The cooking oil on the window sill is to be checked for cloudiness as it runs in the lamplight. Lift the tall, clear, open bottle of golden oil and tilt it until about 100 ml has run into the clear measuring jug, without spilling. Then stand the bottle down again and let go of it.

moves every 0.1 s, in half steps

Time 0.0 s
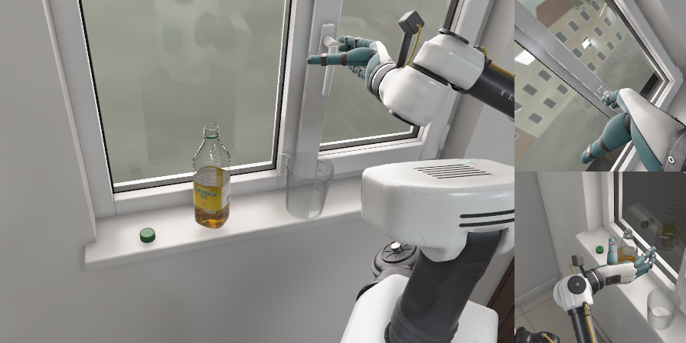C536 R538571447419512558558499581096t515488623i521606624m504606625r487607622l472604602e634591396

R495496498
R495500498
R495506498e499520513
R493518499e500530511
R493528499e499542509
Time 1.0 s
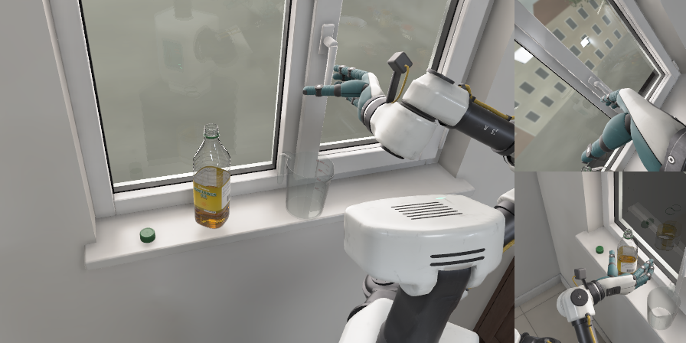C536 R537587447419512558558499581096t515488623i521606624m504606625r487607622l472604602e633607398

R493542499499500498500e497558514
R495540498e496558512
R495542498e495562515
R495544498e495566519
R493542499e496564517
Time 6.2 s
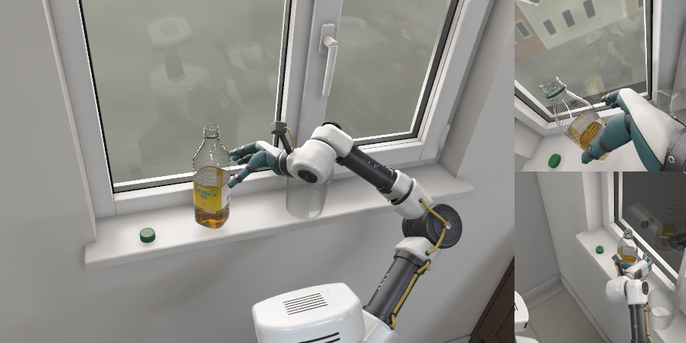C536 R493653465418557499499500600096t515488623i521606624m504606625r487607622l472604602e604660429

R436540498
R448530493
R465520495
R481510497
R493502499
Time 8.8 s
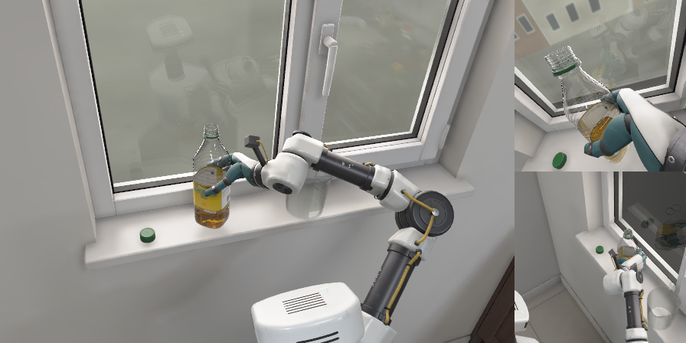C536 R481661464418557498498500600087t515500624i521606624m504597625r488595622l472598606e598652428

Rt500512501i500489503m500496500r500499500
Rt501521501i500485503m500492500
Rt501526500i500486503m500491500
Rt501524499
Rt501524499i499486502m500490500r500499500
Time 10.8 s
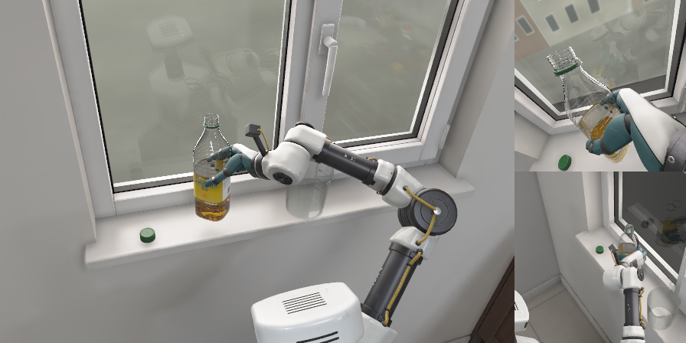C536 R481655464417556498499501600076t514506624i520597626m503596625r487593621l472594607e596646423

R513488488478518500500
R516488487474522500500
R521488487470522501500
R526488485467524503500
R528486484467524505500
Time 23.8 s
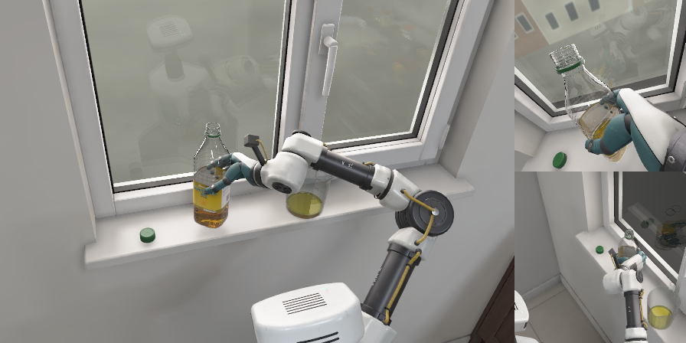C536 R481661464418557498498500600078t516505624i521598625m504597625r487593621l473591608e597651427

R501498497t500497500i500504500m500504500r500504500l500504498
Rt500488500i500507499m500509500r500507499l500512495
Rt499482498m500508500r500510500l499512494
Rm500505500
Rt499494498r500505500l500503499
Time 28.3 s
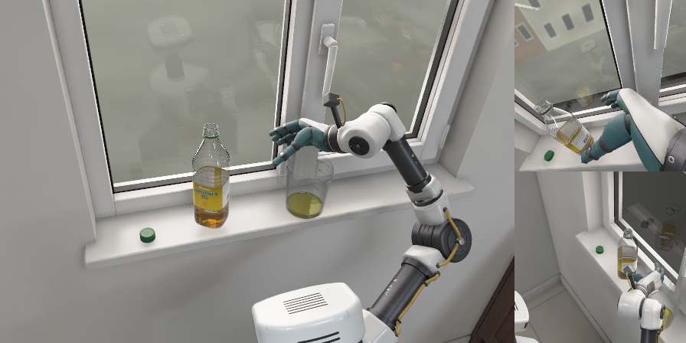C536 R519636465418557498498500600096t515488623i521605624m504607626r487607621l472604602e611667426

hold
hold
hold
hold
hold
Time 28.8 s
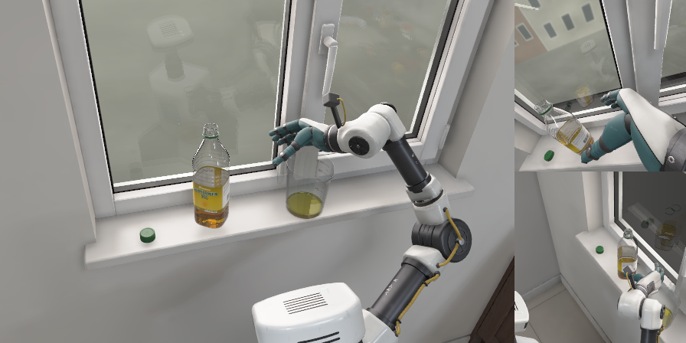C536 R519636465418557498498500600096t515488623i521605624m504607626r487607621l472604602e611667426

done
